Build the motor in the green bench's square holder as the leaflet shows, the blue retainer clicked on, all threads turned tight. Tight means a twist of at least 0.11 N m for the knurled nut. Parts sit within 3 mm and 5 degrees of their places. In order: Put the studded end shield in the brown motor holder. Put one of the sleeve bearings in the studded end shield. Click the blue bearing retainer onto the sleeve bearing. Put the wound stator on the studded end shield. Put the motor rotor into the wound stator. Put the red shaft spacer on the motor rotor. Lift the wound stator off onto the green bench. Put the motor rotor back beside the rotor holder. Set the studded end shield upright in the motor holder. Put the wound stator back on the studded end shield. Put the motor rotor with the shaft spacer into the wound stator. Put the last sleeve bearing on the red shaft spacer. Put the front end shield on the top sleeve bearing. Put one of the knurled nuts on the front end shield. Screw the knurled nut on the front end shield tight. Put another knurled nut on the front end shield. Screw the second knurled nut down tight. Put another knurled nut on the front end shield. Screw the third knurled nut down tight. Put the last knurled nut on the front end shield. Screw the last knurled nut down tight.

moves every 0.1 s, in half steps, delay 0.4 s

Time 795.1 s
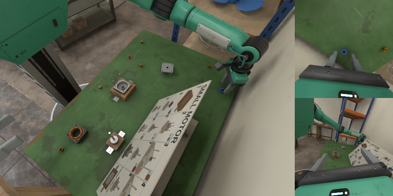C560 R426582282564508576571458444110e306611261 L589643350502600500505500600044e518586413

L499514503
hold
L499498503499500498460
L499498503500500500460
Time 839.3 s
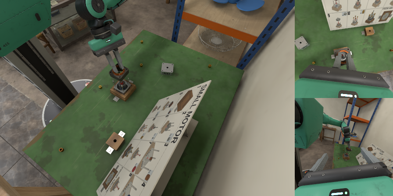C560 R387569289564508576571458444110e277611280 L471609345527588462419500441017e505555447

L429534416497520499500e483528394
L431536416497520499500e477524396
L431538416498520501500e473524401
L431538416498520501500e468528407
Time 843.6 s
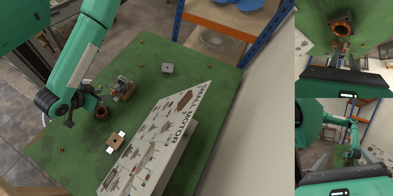C560 R387569289564508576571458444110e277611280 L459633335543570557419501559034e479545371

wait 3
L504512507500502500500
L508526512
L506532513
L504530507
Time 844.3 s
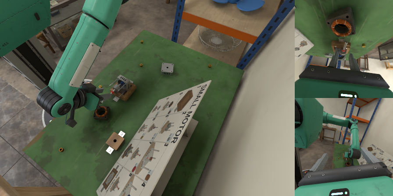C560 R387569289564508576571458444110e277611280 L459633335543570557419502559034e479545371

L499524504
L499518503
hold
L501502502
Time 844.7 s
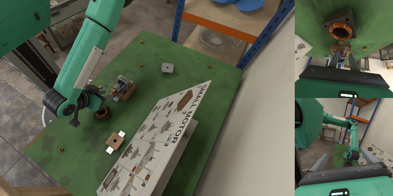C560 R387569289564508576571458444110e277611280 L461639337543570557420501559034e479549371

hold
L499500503500500500466
hold
L499498503
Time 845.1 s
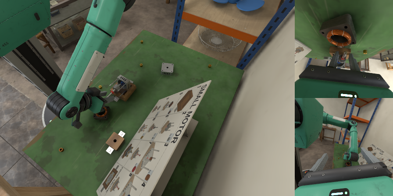C560 R387569289564508576571458444110e277611280 L461641337543570556420501560034e479551371

hold
hold
hold
hold
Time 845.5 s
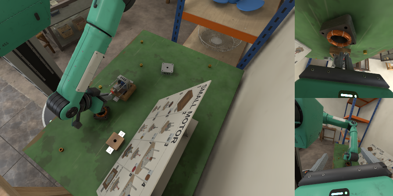C560 R387569289564508576571458444110e277611280 L461642337543570557420501560007e479551371

hold
L500490494498500501500
L501484483
L493482473
L484484465
L481482462498500501500
L481478464493500504500
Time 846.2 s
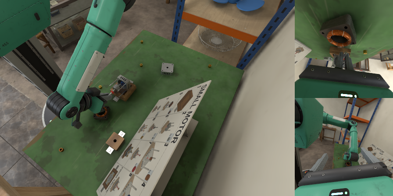C560 R387569289564508576571458444110e277611280 L461641336543571556420501560007e479550371

L485472469480498509500
L489468474467494515500
L492464477458492520500
L494460475455492522500
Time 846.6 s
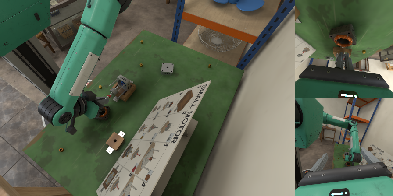C560 R387569289564508576571458444110e277611280 L458637328542572555420501559007e475550367

L498458469453490522500
L499458465453490524500
L504462463453490524500
L509464459451492523500
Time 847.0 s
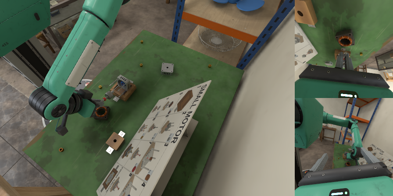C560 R387569289564508576571458444110e277611280 L455630321529590533417506555007e483544377

L515470457451492523500
L521474457453492524500
L525482456453490524500e528534564
Re502498499 L529488454453490522500
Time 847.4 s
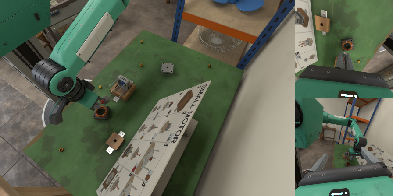C560 R387569289564508576571458444110e277611280 L455623314512599506413508548007e493543391

L529492454451492523500e521558562
L532492457451492523500
L531502462453490524500
L533500459455490522500
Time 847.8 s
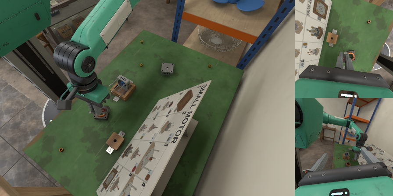C560 R387570289564508576571458444110e277612280 L460619304496596473409507540007e499550405

L532510464467494515500
L530520471480496509500
L519528481489498506500
L506532494
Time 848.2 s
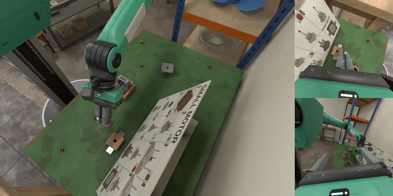C560 R387569289564508576571458444110e277611280 L466618295483580442406503533007e502564416

L501522502
hold
hold
hold
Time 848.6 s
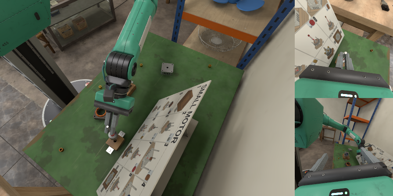C560 R387569289564508576571458444110e277611280 L471623289479570432405500530007e501572417

hold
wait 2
L498498501
L496500499499500498500
L493504498501500497500
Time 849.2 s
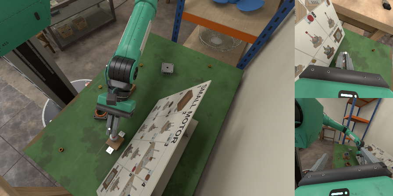C560 R387569289564508576571458444110e277611280 L471624289479570432405501530007e501572417

L493504498
L496504499
L498506501
L499508503
L499508503
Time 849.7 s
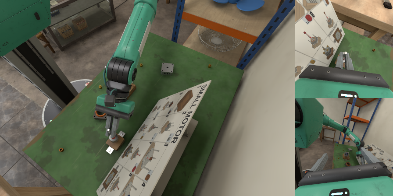C560 R387569289564508576571458444110e277611280 L470625288480571432405501530007e500573416

L499508504
L499508504
L499508503
L499506503
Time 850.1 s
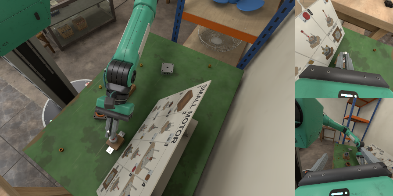C560 R387569289564508576571458444110e277611280 L470628287480571432405501530007e500574415

L499506503
L499508504e499500498
L499506503
hold
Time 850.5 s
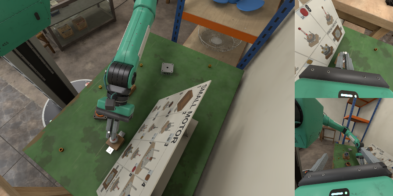C560 R387569289564508576571458444110e277611280 L470630287480571432405502530007e500575415

L499498503
hold
hold
L499498503500500500517
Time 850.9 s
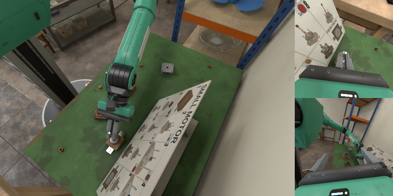C560 R387569289564508576571458444110e277611280 L470631288480571432405501530007e500575415

hold
hold
hold
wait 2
L499472503
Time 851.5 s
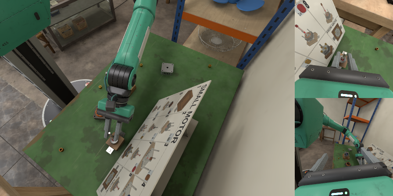C560 R387569289564508576571458444110e277611280 L470631287480571432405501530024e500575415

L499446503
L501424502
L499424509504500499500
L500444530521504488500
L495478554544508479500e504416473
L495500573556510472500
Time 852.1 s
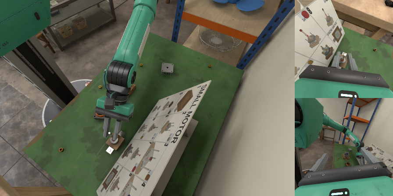C560 R387569289564508576571458444110e277611280 L470625288480571432405501530024e501571415

L495512584562510471540
L496516588566510471540
L497518590566510471540
L499518589566512469536
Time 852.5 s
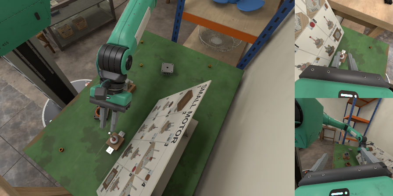C560 R387570289564508576571458444110e277612280 L470616295486584448406505534024e502555412

L499518589566512469500
L498516587566510469500
L500514587566510469500
L501512584566512469500
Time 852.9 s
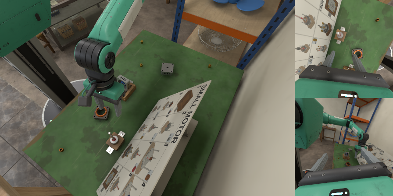C560 R387569289564508576571458444110e277611280 L470619312504599491410508543076e498543402

L500514582562510472500e459494429
L499522578545508478500e474504454
L499528572527504487500
L500534557513502494500
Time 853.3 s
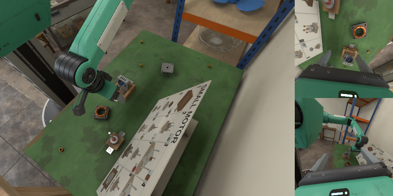C560 R387569289564508576571458444110e277611280 L470623330527590534415506552083e491538389

L503530535506500498500
L503518516
hold
L499500503
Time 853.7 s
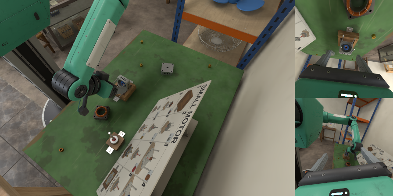C560 R387569289564508576571458444110e277611280 L470628345540573555418502557083e488540384

hold
hold
hold
hold
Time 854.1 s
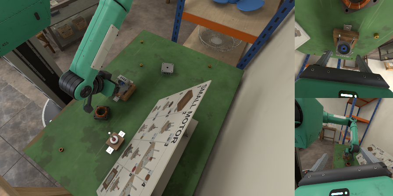C560 R387569289564508576571458444110e277611280 L471631347540572556418501557083e489541384

hold
L501504504
L503510508
L505514509
L505514509
L505514509
L503514509
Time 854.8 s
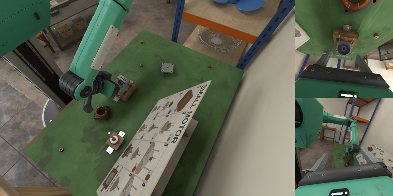C560 R387569289564508576571458444110e277611280 L471632347540572556418501557083e489542384

L505514509498502501500
L505514509
L503514509
L503512508
